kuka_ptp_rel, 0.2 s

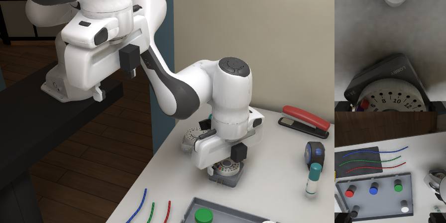R joints 23 12 5 90 -1 78 29, 615 -65 356, 0 0 -100, 0 100 0, 80. L joints 25 48 -12 82 12 51 -16, 758 166 41, 0 0 -100, 43 90 0, 80. Camera 1074 -588 757, -45 69 -56, 85 53 -2

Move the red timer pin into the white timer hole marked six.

L: PTP_REL {A1 0.00, A2 0.06, A3 0.01, A4 -0.04, A5 0.01, A6 -0.02, A7 0.00}
L: GRIP(40.0)
